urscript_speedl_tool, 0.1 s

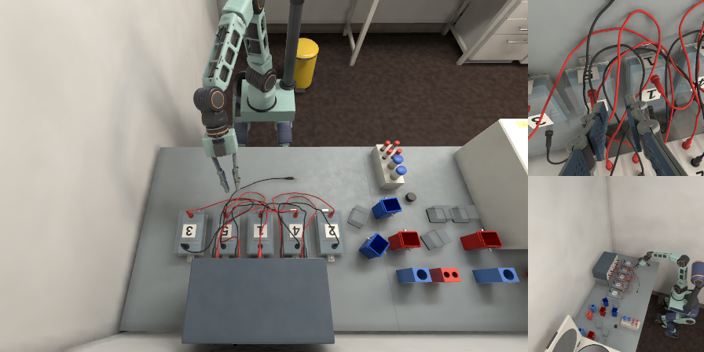R -112 727 320, 14 81 -56, 99 -8 14, 24. Base. Camera 889, 0 90 44, 100 0 0

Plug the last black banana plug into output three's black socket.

speedl(in_tool([0.044, 0.158, 0.011, -0.67, -0.06, -0.84]), a=5)
rq_move(211)
set_base([0.000, 0.000, 0.00])
